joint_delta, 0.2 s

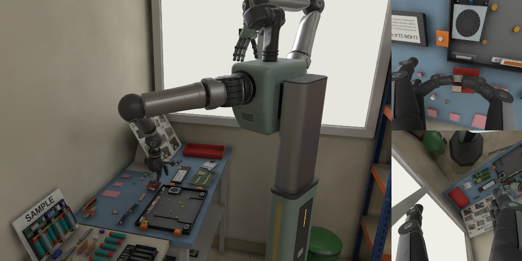R joints 0 147 60 121 -84 73 70, 292 -179 604, 0 0 -100, 0 100 0, 126, tips 0 -75 145, 23 74 147, 0 74 147, -23 74 147. L joints 81 63 -115 112 -51 -15 75, 432 302 44, 10 -12 -99, -52 84 -16, 12, tips 0 17 129, 23 -77 145, 0 -12 131, -23 -78 145. Torso joints 817. Base. Camera -660 1139 790, 66 -67 -34, -71 -71 0

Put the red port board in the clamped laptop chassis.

R500500499499499500498500 L474560491589522442480488t500492496i500499500m500513493r500500500 B500500500
